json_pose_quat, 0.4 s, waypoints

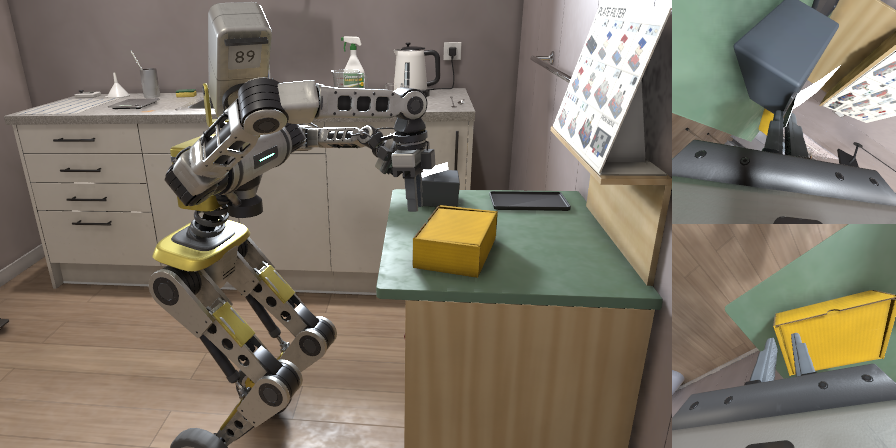R 521 -97 943, 8 0 -100, 3 100 0, 22. L 400 313 888, 79 -53 -30, 41 10 91, 5. Base. Camera 821 -1191 1348, -38 85 -37, 92 39 -4
{"right": {"position": [0.521, -0.097, 0.943], "rotation": [0.042, 0.016, 0.999, 0.001], "gripper": 0.022}, "left": {"position": [0.400, 0.313, 0.888], "rotation": [0.559, 0.644, 0.486, 0.192], "gripper": 0.005}, "base": [0.000, 0.000, 0.000]}

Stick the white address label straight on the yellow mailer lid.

{"left": {"position": [0.404, 0.314, 0.920], "rotation": [0.559, 0.643, 0.487, 0.190], "gripper": 0.000}}
